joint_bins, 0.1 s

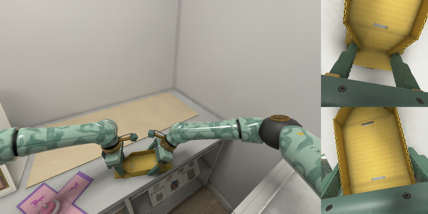R joints 87 32 -104 91 115 -44 -31, 504 -26 16, 1 62 -79, 100 -2 0, 98. L joints 96 26 -107 91 110 -78 -3, 505 93 22, -1 -10 -99, -100 1 1, 57. Torso joints 276. Base. Camera 178 -16 530, 81 -15 -56, -18 -98 0

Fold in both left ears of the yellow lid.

128 128 128 128 128 128 128 217 128 127 128 128 128 128 129 108 128 128 128 128
